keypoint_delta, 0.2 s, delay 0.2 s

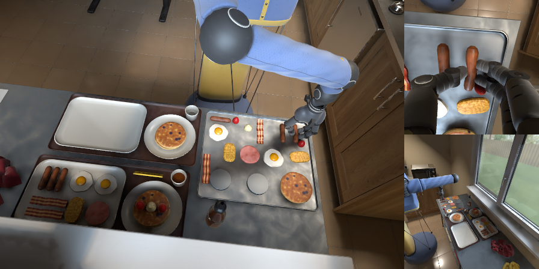R 469 903 559, 1 100 0, 100 -1 -9, 12, tips 0 -18 175, 15 16 177, -15 17 177. Base. Camera 938, 6 86 51, 100 -7 0

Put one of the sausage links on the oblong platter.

R500467500504500499495500500t500502499i500498500m500499500 B500500500
